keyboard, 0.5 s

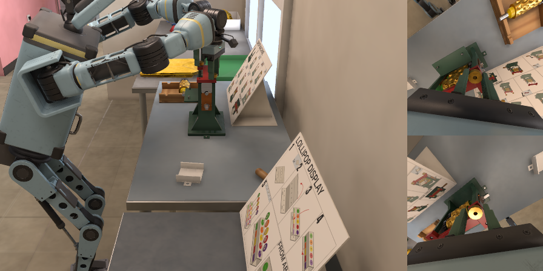R 37 517 1541, 0 100 0, -40 0 -92, 37. L -15 516 1697, 0 100 0, 66 0 75, 29. Base. Camera 762, 0 45 89, 100 0 0

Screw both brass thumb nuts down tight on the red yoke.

R> q44 L> e63 x10
